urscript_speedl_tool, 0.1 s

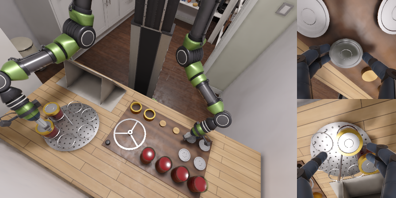R -380 642 251, -1 100 0, -82 -1 57, 77, tips 0 -48 145, 12 47 146, -12 47 147. L 367 764 260, 1 100 0, -96 1 -27, 62, tips 0 40 145, 12 -39 146, -12 -39 146. Base. Camera 800, 13 83 54, 99 -15 0

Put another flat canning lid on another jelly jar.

speedl(in_tool([-0.184, -0.156, -0.058, 0.03, -0.01, -0.61]), a=5) # right
rq_move(99) # right
set_thumb([0.000, 0.000, 0.000]) # right
set_index([0.000, 0.000, 0.000]) # right
set_middle([0.000, 0.000, 0.000]) # right
speedl(in_tool([0.005, 0.030, -0.171, 0.00, 0.00, 0.00]), a=5) # left
rq_move(137) # left
set_thumb([0.000, 0.000, 0.000]) # left
set_index([0.000, 0.000, 0.000]) # left
set_middle([0.000, 0.000, 0.000]) # left
set_base([0.000, 0.000, 0.00])
